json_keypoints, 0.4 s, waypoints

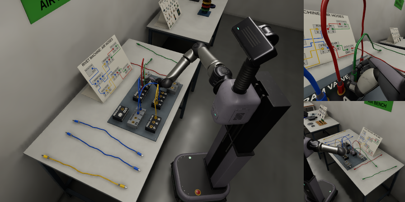R 464 -424 59, 75 0 -66, 4 -100 3, 1, tips 17 30 89, 16 49 92, 6 37 53, -8 35 48. Base. Camera 549 636 1118, -9 -65 -76, -99 9 4
{"arm": {"points": [374.4, -424.3, 138.9, 464.0, -413.3, 59.1, 464.7, -434.3, 59.8], "thumb": [16.8, 29.8, 89.4], "index": [15.5, 49.3, 91.6], "middle": [5.7, 37.4, 53.0], "ring": [-8.4, 35.0, 47.7]}, "base": [0.0, 0.0, 0.000]}

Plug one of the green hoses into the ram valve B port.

{"arm": {"points": [375.5, -445.0, 127.9, 457.7, -409.9, 47.3, 463.8, -429.0, 47.7], "thumb": [18.7, 53.6, 72.4], "index": [21.7, 24.2, 70.6], "middle": [5.7, 37.6, 52.7], "ring": [-8.4, 35.6, 47.3]}}
